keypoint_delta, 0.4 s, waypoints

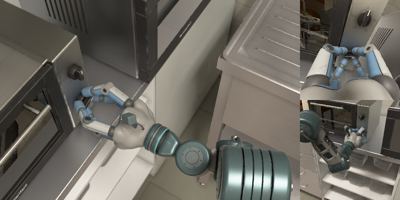R -145 758 490, -85 0 52, 47 43 77, 23, tips 0 -23 156, 21 0 157, 0 19 157, -21 0 157. Camera 1751, -1 84 55, 100 1 0

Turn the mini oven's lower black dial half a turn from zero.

R500500499516490527483508473t500522488i465500477m500466478r535500477
